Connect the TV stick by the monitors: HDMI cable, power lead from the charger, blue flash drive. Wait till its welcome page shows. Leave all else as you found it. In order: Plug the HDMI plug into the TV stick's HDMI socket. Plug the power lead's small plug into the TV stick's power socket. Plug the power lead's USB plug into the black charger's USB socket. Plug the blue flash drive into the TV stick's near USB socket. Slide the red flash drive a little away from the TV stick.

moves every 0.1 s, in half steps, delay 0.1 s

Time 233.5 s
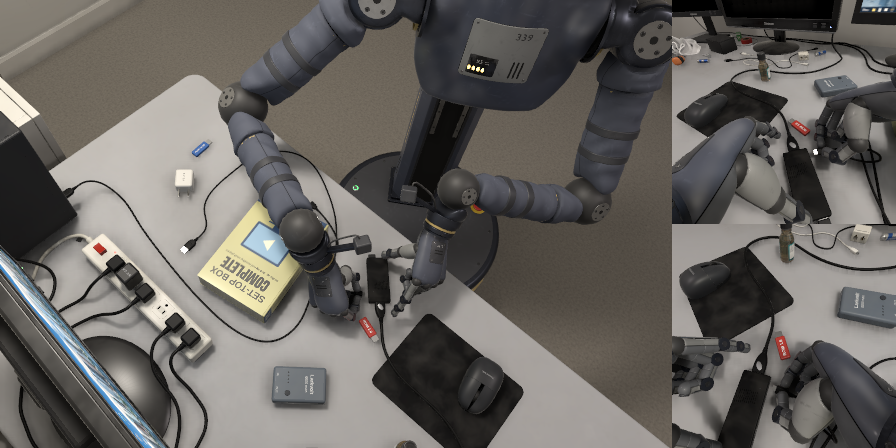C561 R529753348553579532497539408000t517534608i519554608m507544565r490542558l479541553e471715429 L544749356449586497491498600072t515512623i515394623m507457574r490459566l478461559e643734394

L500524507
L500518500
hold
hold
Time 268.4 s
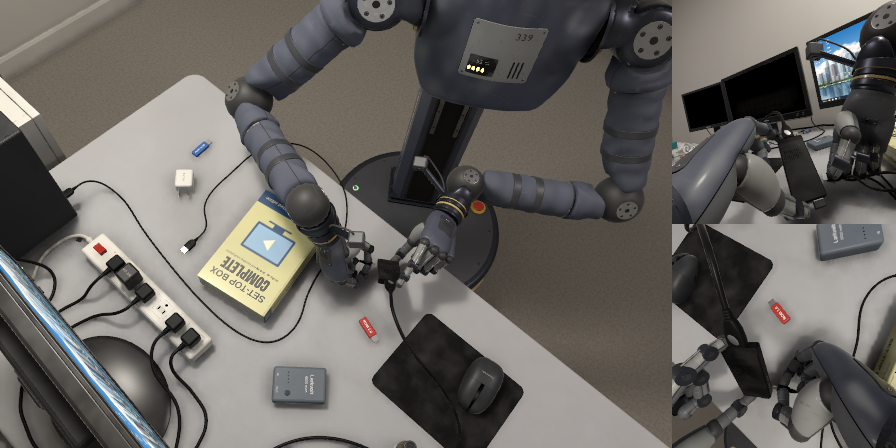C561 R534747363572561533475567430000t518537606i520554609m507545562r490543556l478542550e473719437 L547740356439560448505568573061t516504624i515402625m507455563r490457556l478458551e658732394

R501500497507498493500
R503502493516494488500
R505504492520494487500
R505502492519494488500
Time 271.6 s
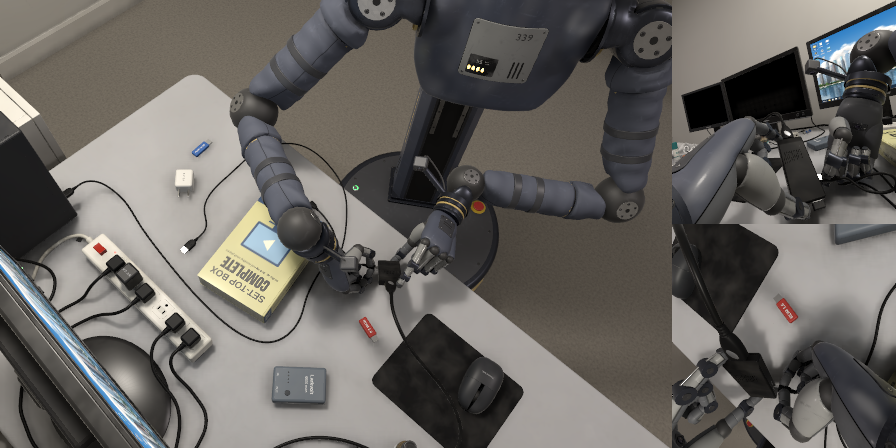C561 R536747361577547544486579440000t516537606i520554609m507545562r490543556l478542550e476720430 L547740356439560448505568573061t515505625i515403625m507455563r490457556l478458551e658732394

R503500501t502509495i501490494
Rt503511495i502488493
Rt503512493i502487491
Rt503514492i502486490
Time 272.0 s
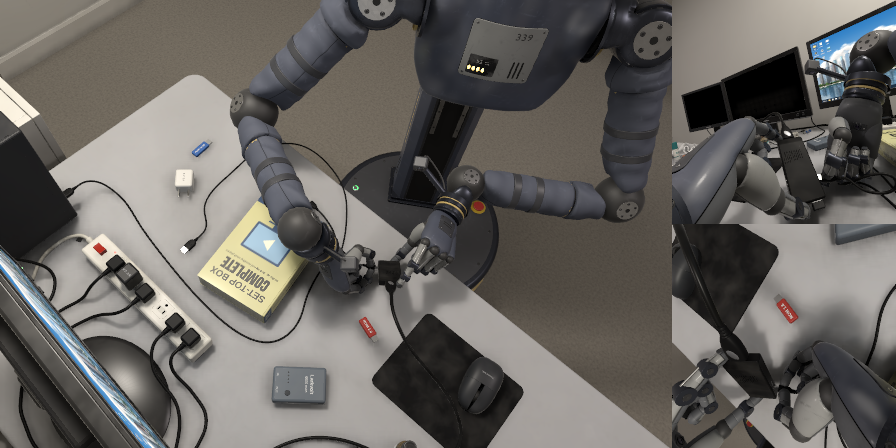C561 R536747361577547544486579440000t516537606i519554609m507545562r490543556l478542550e476720430 L547740356439560448505568573061t515505625i515403625m507455563r490457556l478458551e658732394

Rt503515492i503485490
hold
hold
R498498501501502502500
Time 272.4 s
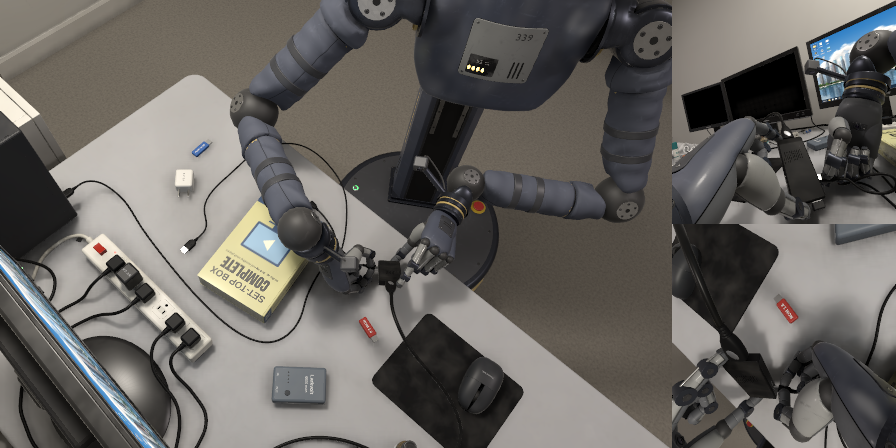C561 R536747361577547544486579440000t516537606i519554609m507545562r490543556l478542550e476720430 L547740356439560448505568573061t515505625i515403625m507455563r490457556l478458551e658732394

R496498500503504505500
R496498500504510514500
R498498501507518522500t503511494i502488492
R499498503508520524500t502507497i501492495e502500492 Lt501466500i501531500
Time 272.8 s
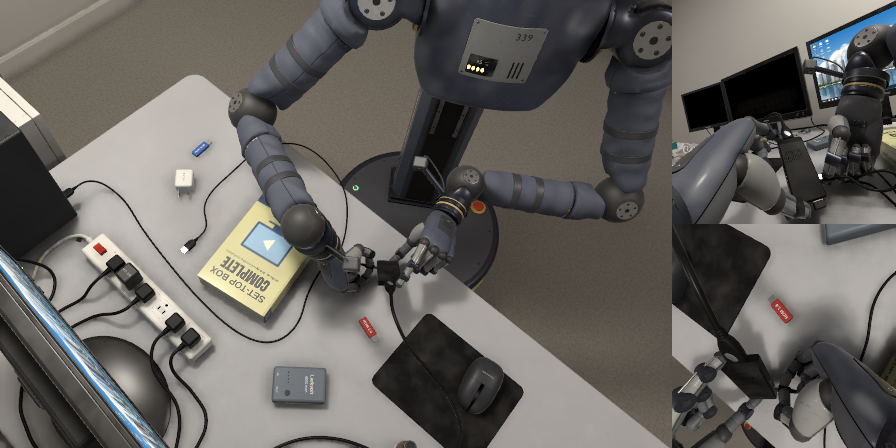C561 R536747361576551541477579443000t516537607i519554609m507545562r490543556l478542550e475720430 L547740356439560448505568573061t517505625i515403625m507455563r490457556l478458551e658732394

R499496503507518522500
R501498502504512514500t502507496 L500498500
hold
hold
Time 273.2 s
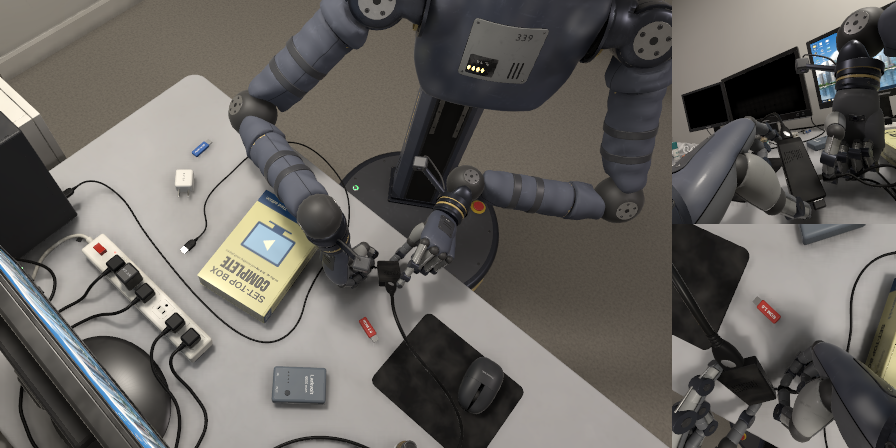C561 R535747361573559534461577450000t517537607i519554609m507545562r490543556l478542550e476719428 L547740356439560448505568573061t517505625i514403625m507455563r490457556l478458551e658732394

Lt499466500
hold
hold
hold
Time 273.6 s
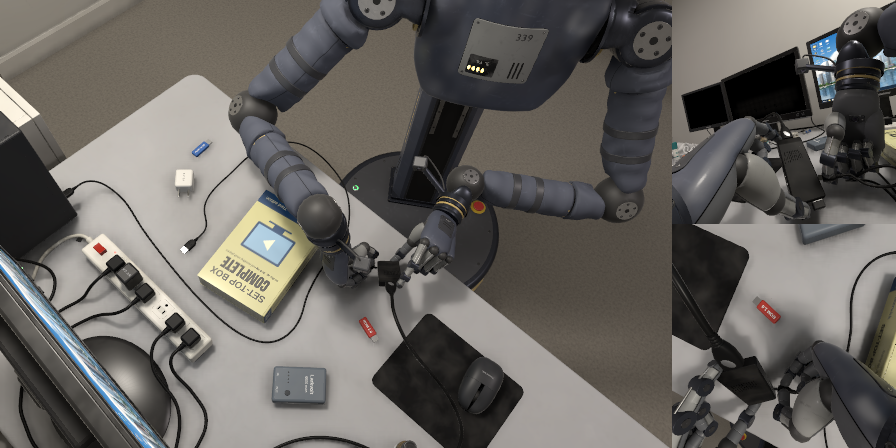C561 R535747361573559534461577450000t517537606i519554609m507545562r490543556l478542550e476719428 L547740356439560448505568573061t515504625i514403625m507455563r490457556l478458551e658732394

hold
hold
hold
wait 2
R500498500500506504500
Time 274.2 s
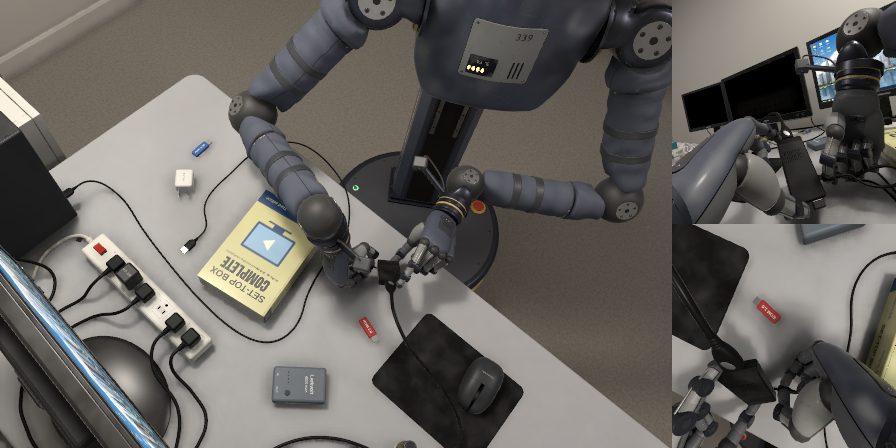C561 R535747361573559534461577449000t517537606i519554609m507545562r490543556l478542550e476719428 L547740356439560448505568573061t515504625i514403625m507455563r490457556l478458551e658732394

R498496501500514507500
R499496503501516509500
R502496503502514511500
R503496501501508506500
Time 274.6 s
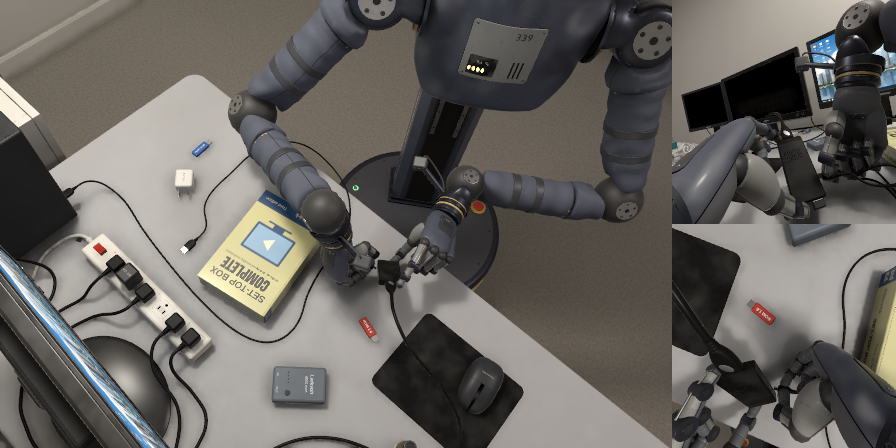C561 R535747361572563528452575454000t517537606i519554609m507545562r490543556l478542550e476719428 L547740356439560448505568573061t515504625i514403625m507455563r490457556l478458551e658732394

R504498500
hold
R501500502500500500500
Lt500467500i503532500
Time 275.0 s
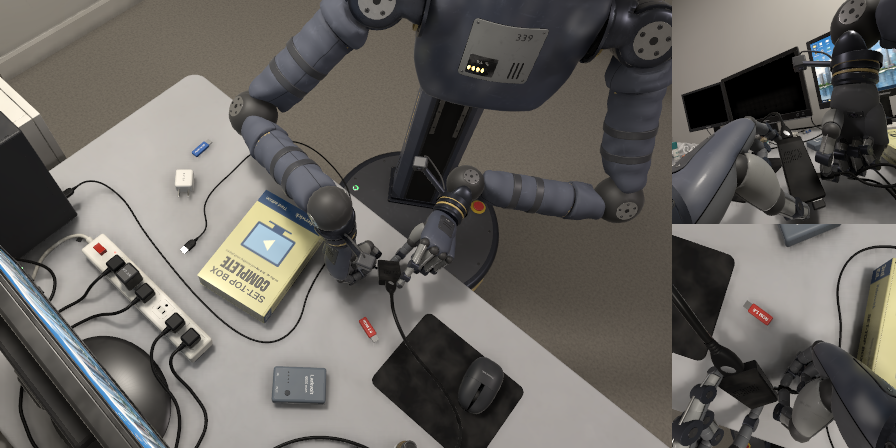C561 R536746361572564526450574455000t517537606i519554609m507545562r490543556l478542550e476720428 L547740356439560448505568573061t515504625i514403625m507455563r490457556l478458551e658732394

R501498502
hold
hold
R498498501
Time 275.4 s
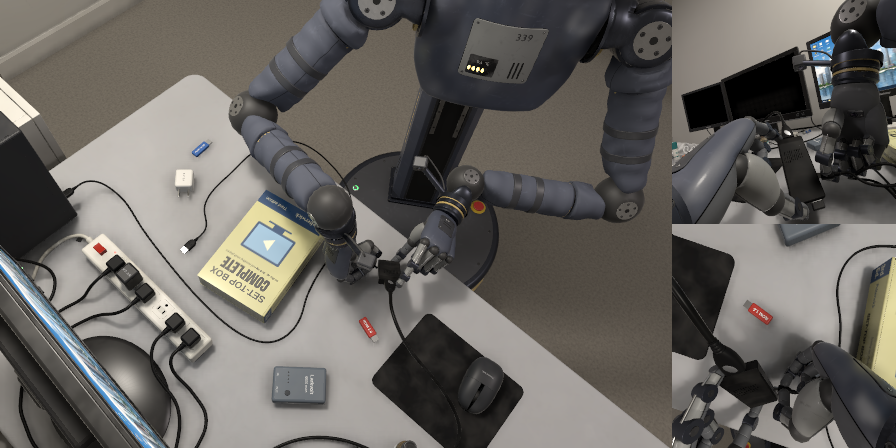C561 R536746361572564526450574455000t517537606i519554609m507545562r490543556l478542550e476719428 L547740356439560448505568573061t514504624i516403625m507455563r490457556l478458551e658732394

R499498503
R501498502
hold
hold
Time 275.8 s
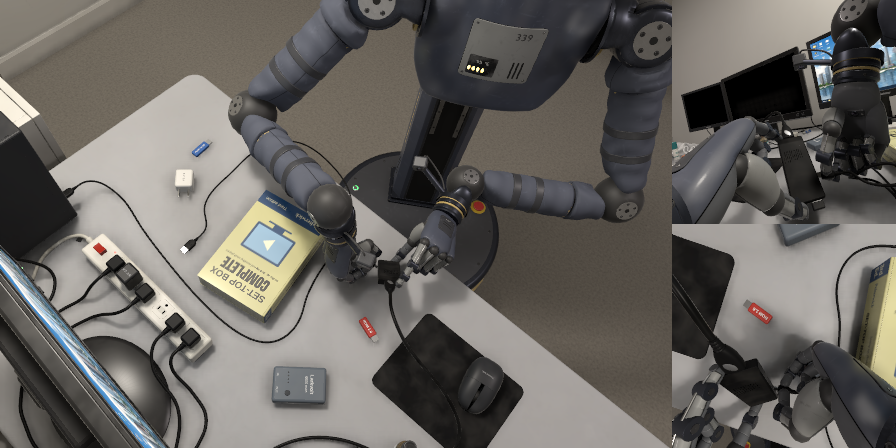C561 R536746362572564526450574455000t517537606i519554609m507545562r490543556l478542550e476719428 L547740356439560448505568573061t514504624i516403625m507455563r490457556l478458551e658732394

R501498502 Lt502467500i501532500
hold
hold
hold
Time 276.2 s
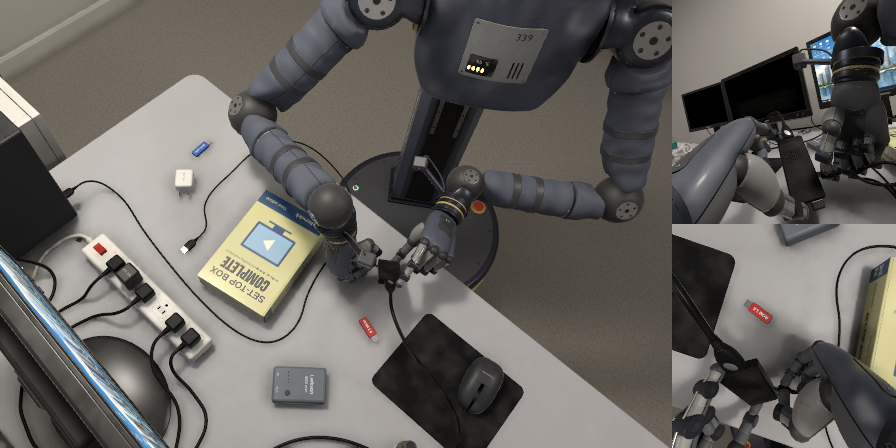C561 R536745362572564526450574455000t517537606i519554609m507545562r490543556l478542550e476719428 L547740356439560448505568573061t514504624i515403625m507455563r490457556l478458551e658732394

R500502500498496497500 Lt503467501
R500504500497492492500
R499504498498492489500
R499502498501492487500
R500502500503490486500
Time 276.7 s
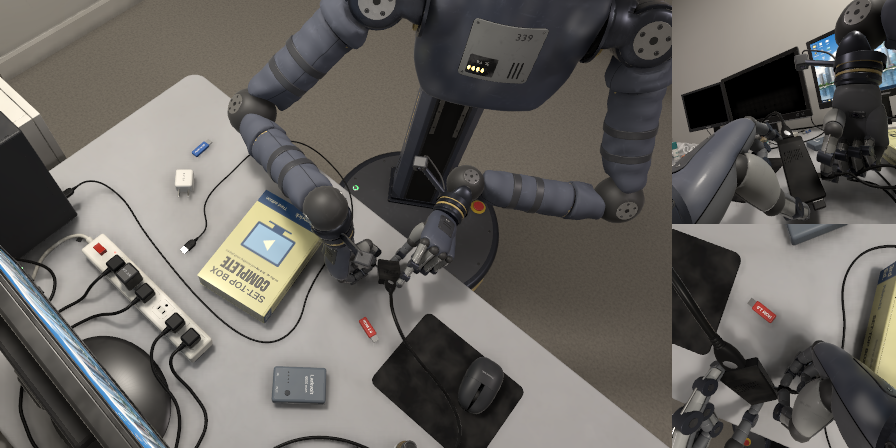C561 R536746362574561529456576452000t517537606i519554609m507545562r490543556l478542550e475719429 L547740356439560448505568573061t515505624i515403625m507455563r490457556l478458551e658732394

R500504500501490487500
R502504499495492492500
R502502499488492496500
R500500500485492498500
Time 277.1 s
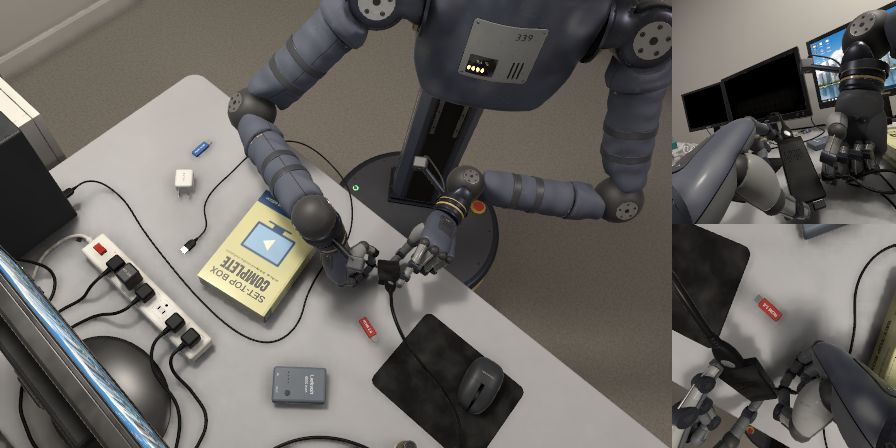C561 R536747362577555534467579448000t517537606i519554609m507545562r490543556l478542550e475720431 L547740356439560448505568574061t515505624i515403625m507455563r490457556l478458551e658732394

R500502500486494500500
R502502499494494499500
R502500499505492497500
hold
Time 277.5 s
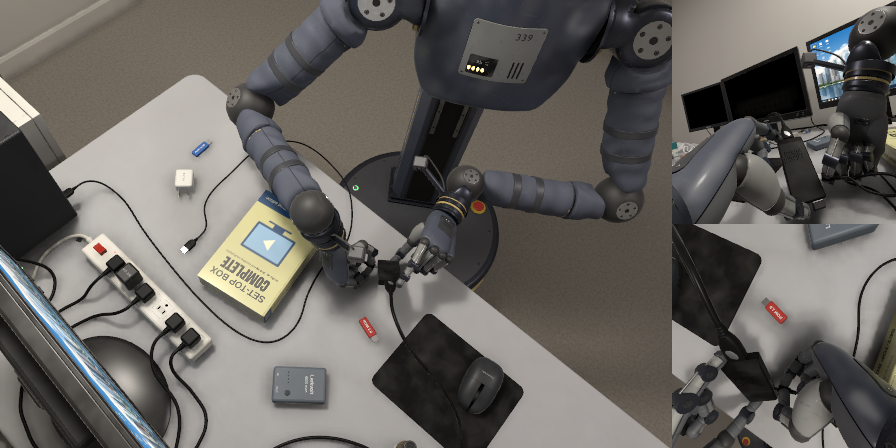C561 R536747361576556533470575441000t517537606i519554609m507545562r490543556l478542550e474719433 L547740356439560448505568573061t515505624i515403625m507455563r490457556l478458551e658732394

R502500499503498501500
R501500502
hold
hold
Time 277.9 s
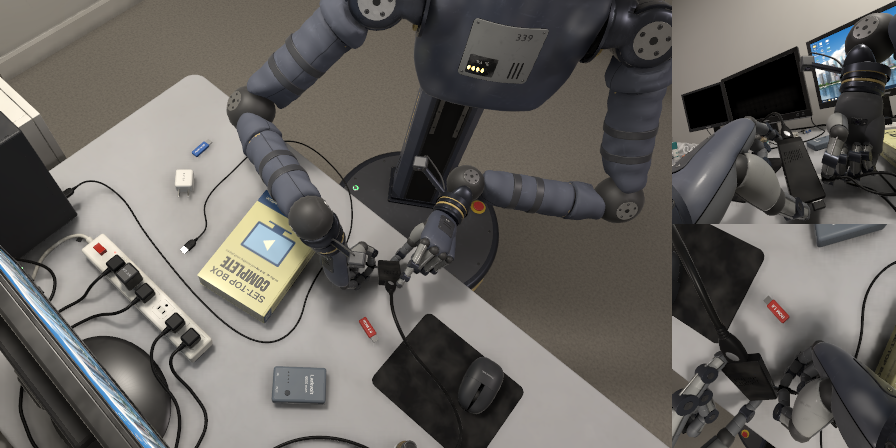C561 R536747362575555537472577443000t517537606i519554609m507545562r490543556l478542550e475719431 L547740356439560448505568573061t515505624i515403625m507455563r490457556l478458551e658732394

R500500500500498500500
R500500500501496502500
R500500500504496502500
R499500503507496503500e508504490
R499500503501498502500
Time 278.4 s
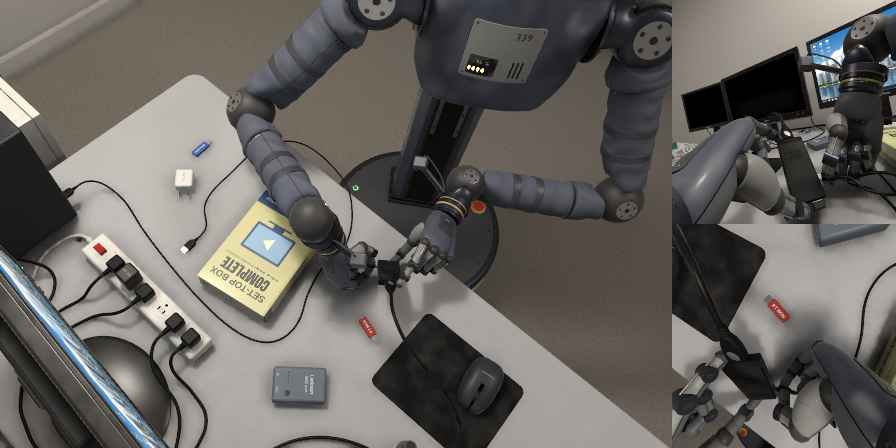C561 R536747362574555540473578443000t517537606i519554609m507545562r490543556l478542550e475719429 L547740356439560448505568574061t515505624i515403625m507455563r490457556l478458551e658732394

R501500502494500501500
R501502502492502503500
R501502502492502503500
R501500502498500501500
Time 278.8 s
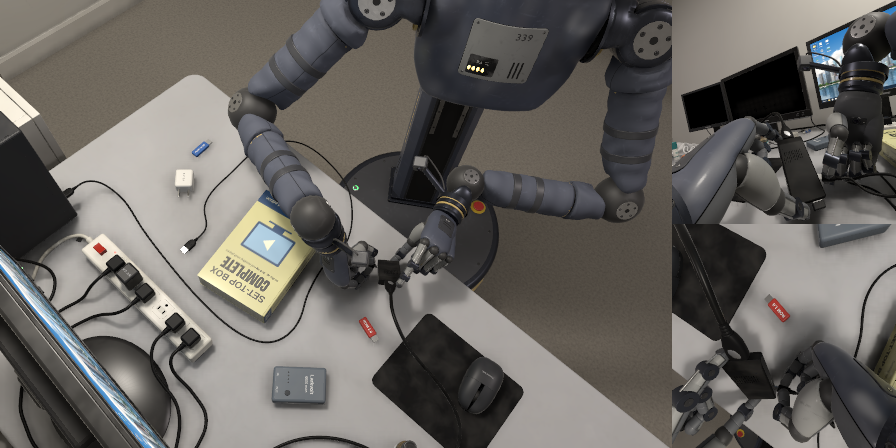C561 R536747362573557538471576441000t517537606i519554609m507545562r490543556l478542550e475720430 L547740356439560448505568574061t515505624i515403625m507455563r490457556l478458551e658732394

R501500502504498500500
hold
R500500500502500499500
R501500502
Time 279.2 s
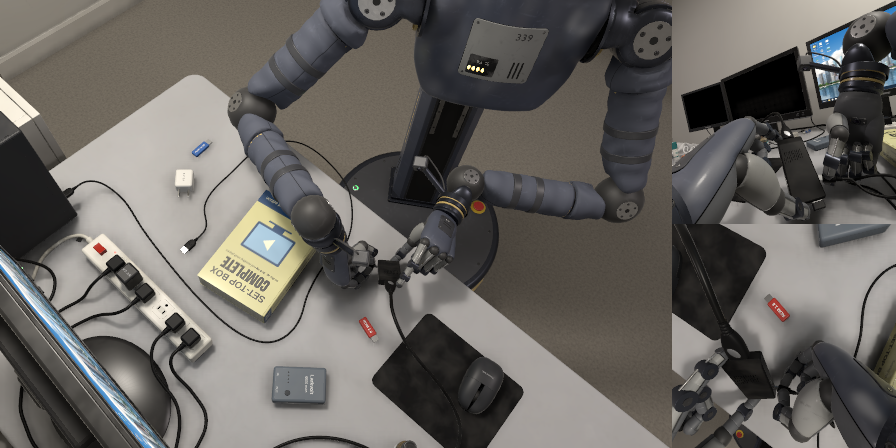C561 R536747362573557539472576442000t517537606i519554609m507545562r490543556l478542550e475720430 L547740356439560448505568574061t515505624i515403625m507455563r490457556l478458551e658732394

hold
hold
hold
R496500500500502500500
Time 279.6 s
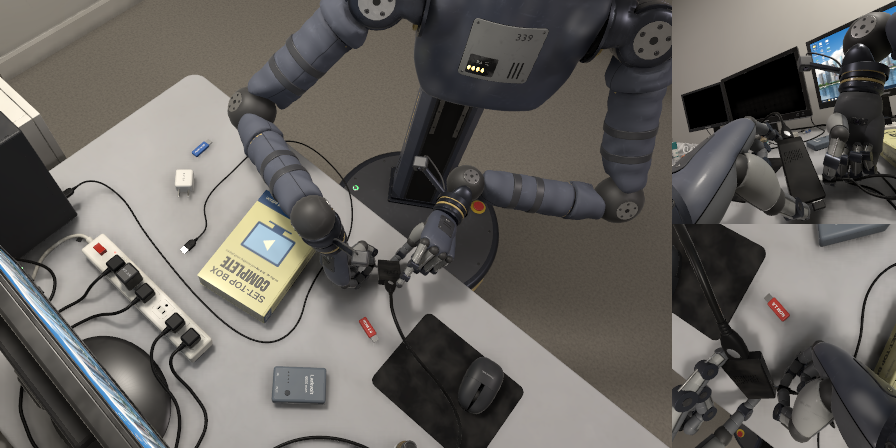C561 R536747362573556539472576442000t517537606i519554609m507545562r490543556l478542550e475720430 L547740356439560448505568573061t515505624i515403625m507455563r490457556l478458551e658732394

R494500501502506499500 L500500500500498500500
R494500501503510501500 L501498502500494504500
R492498503504514502500 L504498502500492507500t500467500
R493498504506518501500 L506498501499488510500e491508513
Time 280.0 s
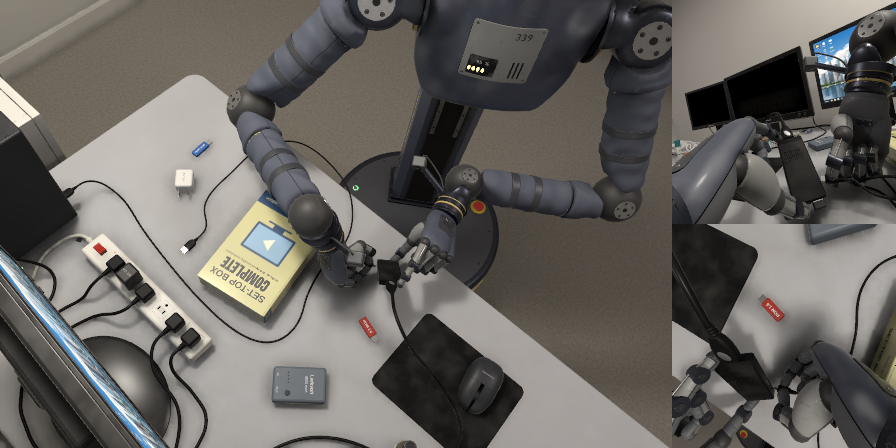C561 R535747362575556535468577445000t517537606i519554609m507545562r490543556l478542550e475719431 L547739356439559447501567574061t515505624i515403625m507455563r490457556l478458551e658732395

R493498504506520501500 L507500503499486513500
R495498503506518501500 L505500504500486514500
R496498505506516501500 L505498504501486513500
R497498502503512501500 L507498503500486512500
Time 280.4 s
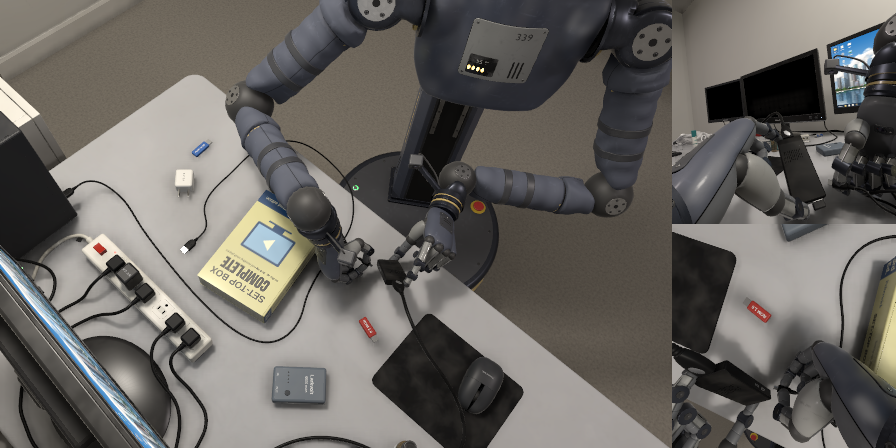C561 R533747363579555526460579454000t517537606i519554609m507545562r490543556l478542550e474719435 L548739357440553440486567573061t515505624i515403625m507455563r490457556l478458551e655735400

R497498502503510501500 L506498501499486513500
L504498502500488512500
L504498502499490510500
L504500502500492507500
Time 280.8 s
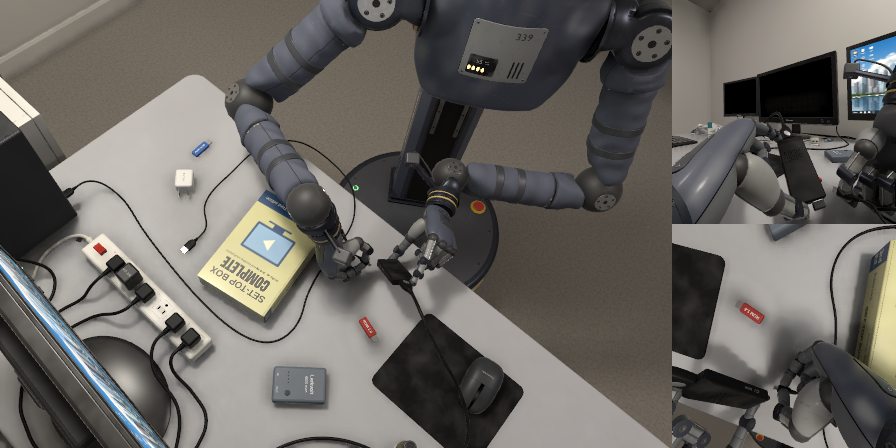C561 R533747363580555523457580457000t517537606i519554609m507545562r490543556l478542550e473719435 L549738357441548435474565571061t515504624i515403625m507455563r490457556l478458551e652737404

L503500501500494504500
L500498500499496503500
hold
hold
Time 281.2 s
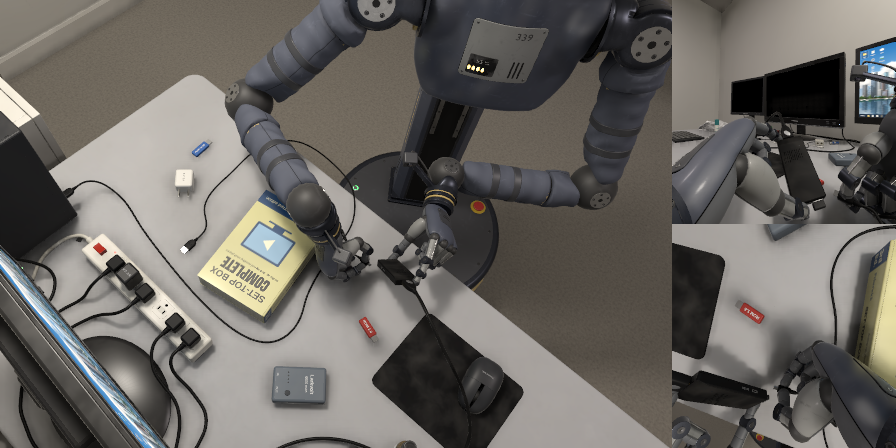C561 R533747363580555523458580457000t517537606i519554609m507545562r490543556l478542550e473719435 L550738357442546433470564570061t515504624i515403625m507455563r490457556l478458551e650738405

L501500502
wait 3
L499500498500504496500
L496498498500510493500
R502498499499496503500 L496498498500512488500
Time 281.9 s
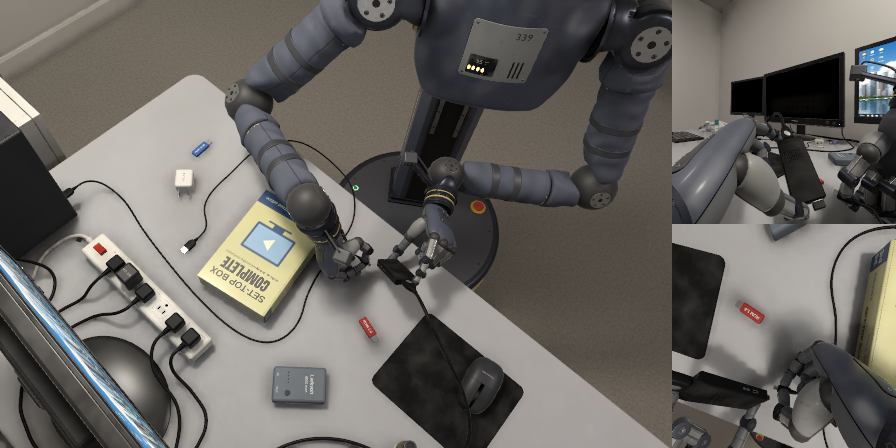C561 R533747363580555523458580457000t517537606i519554609m507545562r490543556l478542550e473719435 L550738357442548434473565571061t515504624i515403625m507455563r490457556l478458551e652737404

R501496497501492506500 L496498498499514487500e515488474
R501494497501488509500 L496498498499514487500
R501494494501486509500 L496496498500514488500
R502494496501486509500 L494498499500514488500
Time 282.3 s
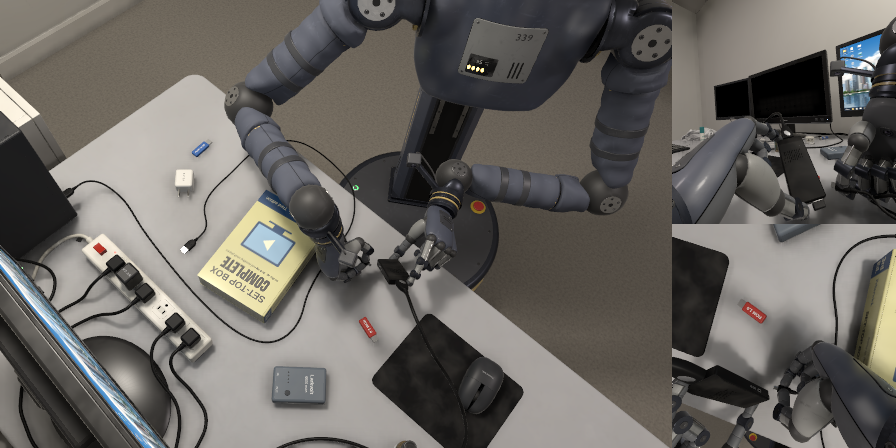C561 R533746363575559529457578454000t517537606i519554609m507545562r490543556l478542550e474718431 L548738356440553440486567573061t515504624i515403625m507455563r490457556l478458551e655735399

R502496496501486509500 L494496499500514488500
R503496498501488506500 L496498498500512488500
R503496498501490506500 L498498497499510491500
R505498497501492506500 L497498499499508494500
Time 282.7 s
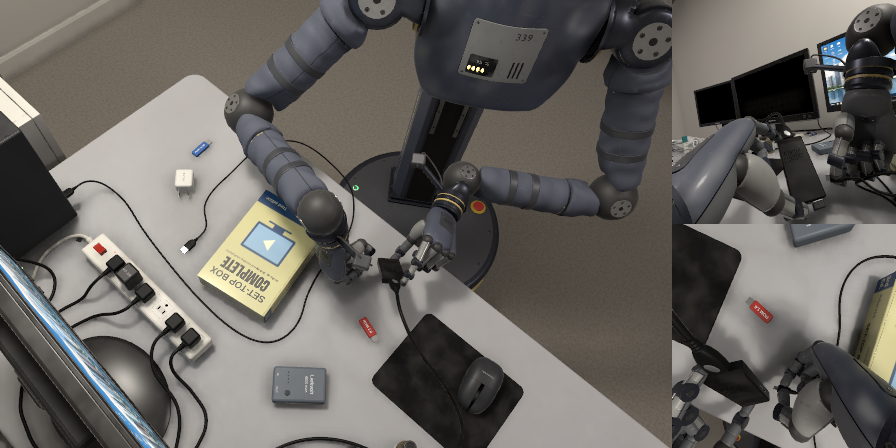C561 R533745362569563536457576451000t517537606i519554609m507545562r490543556l478542550e474717426 L547738356439559446499567574061t515504624i515403625m507455563r490457556l478458551e657733395

R507498496500494504500e499492484 L497498499499506494500
R506498499500496504500e494488487
R504498500499496503500e494488490
R504500500e496492493
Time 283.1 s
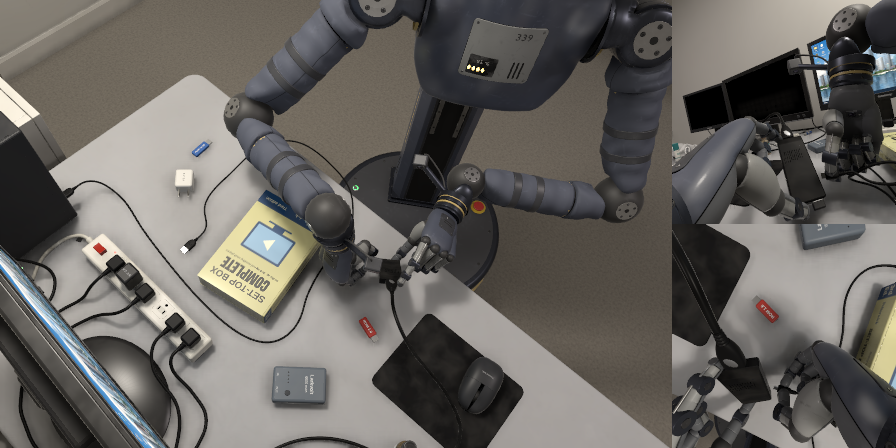C561 R534745362565565540456574449000t517537606i519554609m507545562r490543556l478542550e474715423 L547738356440560448504568573061t515504624i515403625m507455563r490457556l478458551e658732394

hold
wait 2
R502500499
hold
R503498498
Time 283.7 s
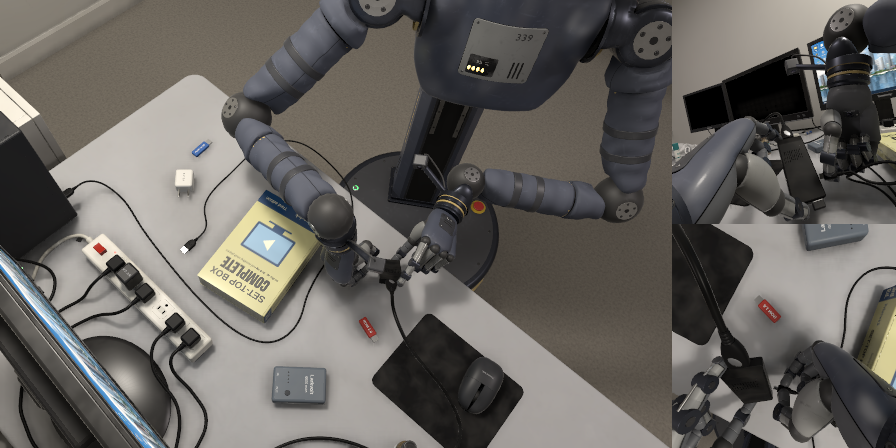C561 R535745361565565540457574449000t517537606i519554609m507545562r490543556l478542550e474715423 L547738356440560448504568573061t515504624i515403625m507455563r490457556l478458551e658732394

R504498500
hold
R503500501
hold
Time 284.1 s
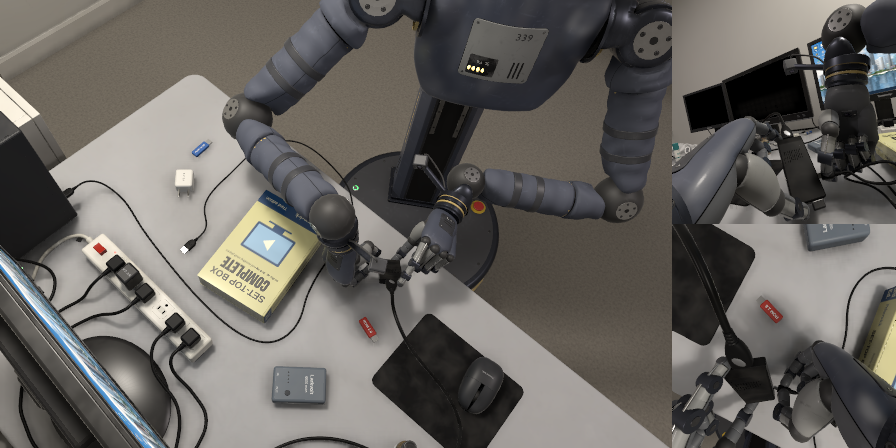C561 R535745361565565540457574449000t517537606i519554609m507545562r490543556l478542550e474715422 L547738356440560448504568573061t515504624i515403625m507455563r490457556l478458551e658732394

R501498502
hold
hold
R501498502
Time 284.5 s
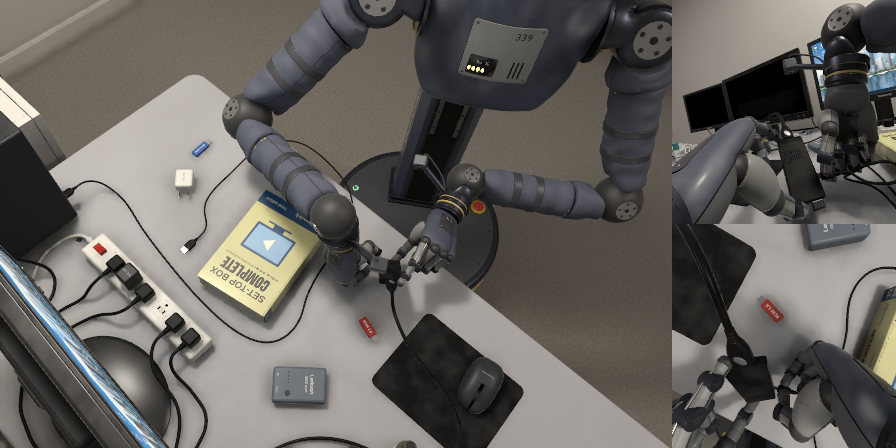C561 R536745362565565540457574449000t517537606i519554609m507545562r490543556l478542550e474715422 L547738356440560448504568573061t514504624i515403625m507455563r490457556l478458551e658732394

hold
R501498502
Lt502467501
R501498502
